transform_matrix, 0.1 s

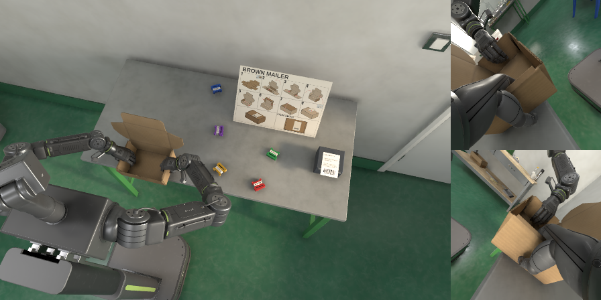R 413 -122 808, -1 16 -99, 1 99 16, 12, tips 12 30 102, 17 55 106, 2 55 105, -11 55 103, -24 55 92. L 413 97 797, -2 7 -100, 0 100 7, 39, tips 13 -17 104, 17 -69 106, 4 -67 105, -11 -67 102, -23 -66 91. Base. Camera -37 -548 2237, 39 12 -91, 24 -97 -3
right matrix: -1.000 0.008 -0.006 0.413 0.007 0.988 0.155 -0.122 0.007 0.155 -0.988 0.808; gripper: 0.012; thumb: 0.012 0.030 0.102; index: 0.017 0.055 0.106; middle: 0.002 0.055 0.105; ring: -0.011 0.055 0.103; little: -0.024 0.055 0.092
left matrix: -1.000 0.001 -0.017 0.413 -0.001 0.997 0.073 0.097 0.017 0.073 -0.997 0.797; gripper: 0.039; thumb: 0.013 -0.017 0.104; index: 0.017 -0.069 0.106; middle: 0.004 -0.067 0.105; ring: -0.011 -0.067 0.102; little: -0.023 -0.066 0.091
base: 0.000 0.000 0.000

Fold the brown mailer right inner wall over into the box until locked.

right matrix: -0.999 0.034 -0.003 0.412 0.034 0.993 0.112 -0.125 0.007 0.112 -0.994 0.803; gripper: 0.015; thumb: 0.013 0.029 0.102; index: 0.016 0.057 0.106; middle: 0.002 0.056 0.105; ring: -0.011 0.056 0.103; little: -0.024 0.057 0.092
left matrix: -1.000 0.003 -0.012 0.414 0.003 0.999 0.046 0.100 0.012 0.046 -0.999 0.795; gripper: 0.028; thumb: 0.013 -0.023 0.103; index: 0.017 -0.062 0.105; middle: 0.004 -0.061 0.105; ring: -0.011 -0.066 0.102; little: -0.023 -0.063 0.091
